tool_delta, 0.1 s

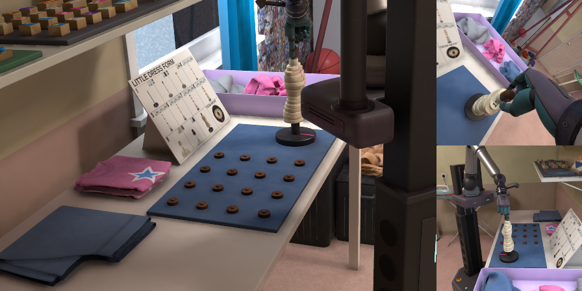R 198 479 1930, 0 100 0, 14 0 99, 19, tips 18 22 125, 15 68 126, 7 44 73, -9 41 65, -21 41 59. Base. Camera 783, -3 37 93, 100 7 0

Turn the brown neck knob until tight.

R500500501500500500502t489499500i509501500m500500499l500500500
